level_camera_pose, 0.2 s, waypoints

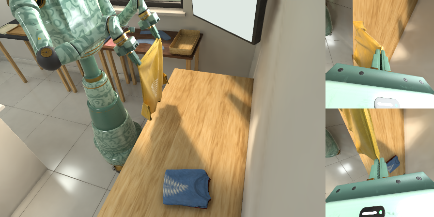R -170 564 884, 45 89 -12, 83 -46 -31, 4. L -80 567 1145, 42 89 -19, 84 -46 -28, 3. Base. Camera 1015, -6 71 70, 100 9 0
R458641471545589488583454469004 L480642536542589481584454472003 B500500500

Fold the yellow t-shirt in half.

R458641471545589488583454469002 L480642536542589481584454472002
